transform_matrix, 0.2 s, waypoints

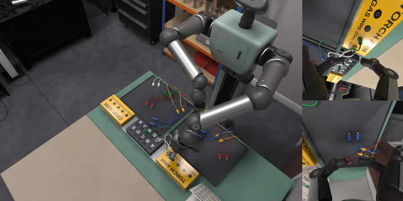R 469 133 151, -10 25 -96, -99 -12 7, 23, tips 0 -21 129, 23 100 131, 0 20 130, -23 102 129. L 698 125 140, 4 -27 -96, 92 39 -7, 36, tips 0 27 129, 23 -102 129, 0 -26 130, -23 -101 130. Base. Camera 1116 421 1271, -39 -44 -81, -73 68 -1
right matrix: 0.101 -0.990 -0.102 0.469 -0.961 -0.124 0.248 0.133 -0.259 0.073 -0.963 0.151; gripper: 0.023; thumb: 0.000 -0.021 0.129; index: 0.023 0.100 0.131; middle: 0.000 0.020 0.130; ring: -0.023 0.102 0.129
left matrix: -0.391 0.920 0.039 0.698 0.881 0.386 -0.273 0.125 -0.266 -0.072 -0.961 0.140; gripper: 0.036; thumb: 0.000 0.027 0.129; index: 0.023 -0.102 0.129; middle: 0.000 -0.026 0.130; ring: -0.023 -0.101 0.130
base: 0.000 0.000 0.000

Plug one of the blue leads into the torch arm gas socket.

right matrix: 0.101 -0.990 -0.102 0.469 -0.961 -0.123 0.247 0.133 -0.258 0.073 -0.963 0.121; thumb: 0.000 -0.022 0.129; index: 0.023 0.102 0.129; ring: -0.023 0.102 0.130
left matrix: -0.391 0.920 0.039 0.698 0.881 0.386 -0.272 0.124 -0.265 -0.072 -0.961 0.140; index: 0.023 -0.102 0.130; ring: -0.023 -0.103 0.129
